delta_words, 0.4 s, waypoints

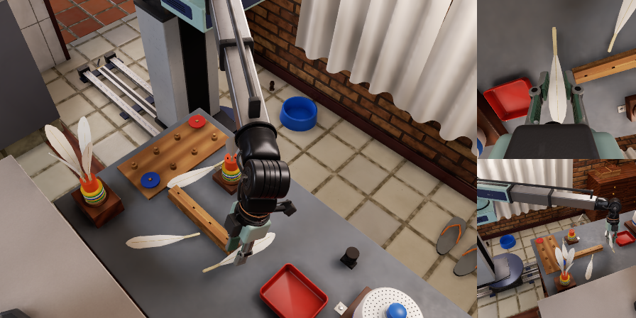R 1 832 413, -23 96 -15, -46 3 89, 27. Base. Camera 915, 0 78 63, 100 -1 0

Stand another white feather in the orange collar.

R left 98 up 76 away 78 tipaway 6 cw 11 tipright 27 close 1 B500500500
